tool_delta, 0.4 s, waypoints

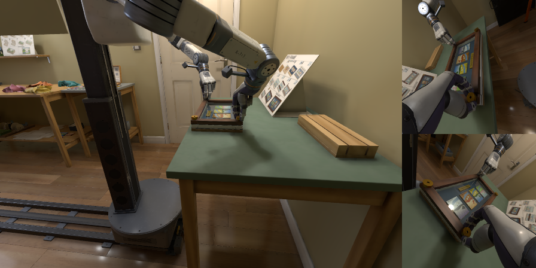R 140 216 657, -1 100 0, -20 0 98, 17, tips 15 29 124, 24 61 126, 7 61 126, -10 42 57, -22 41 51. L 19 217 1023, 0 100 1, -33 -1 94, 18, tips 16 -30 124, 24 -64 126, 6 -62 125, -10 -42 56, -22 -42 51. Base. Camera 1078, -1 40 92, 100 3 0

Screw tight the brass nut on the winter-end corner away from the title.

R502499501500499565485t502519494i498489497m499489495r500502499l501499500 L501501500501500563486t501483494i498512496m500508497r500500500l501501501 B500500500
